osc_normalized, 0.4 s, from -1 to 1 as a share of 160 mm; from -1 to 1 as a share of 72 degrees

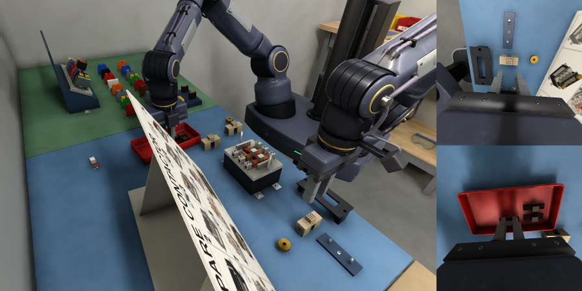R 531 -176 32, 0 0 -100, -100 7 0, 13. L 449 233 108, 0 0 -100, 99 -16 0, 27. Camera 834 342 479, -55 -56 -61, -74 67 5

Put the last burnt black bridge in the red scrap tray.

[-0.002, 0.003, -0.038, 0.000, 0.002, 0.000, 0.51, 0.000, 0.000, 0.000, 0.000, 0.000, 0.000, 0.51]
